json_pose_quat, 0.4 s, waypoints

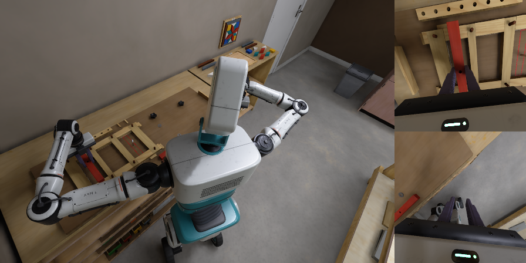R 359 -300 156, 0 0 -100, -43 -90 0, 35. L 336 488 97, 0 0 -100, 40 -92 0, 27. Base. Camera -300 267 984, 57 -31 -76, -36 -93 11
{"right": {"position": [0.359, -0.300, 0.156], "rotation": [0.000, -0.976, 0.218, -0.001], "gripper": 0.035}, "left": {"position": [0.336, 0.488, 0.097], "rotation": [0.002, -0.979, -0.203, -0.001], "gripper": 0.027}, "base": [0.000, 0.000, 0.000]}

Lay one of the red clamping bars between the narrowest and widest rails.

{"left": {"position": [0.338, 0.488, 0.095], "rotation": [0.001, -0.979, -0.203, -0.001], "gripper": 0.000}}
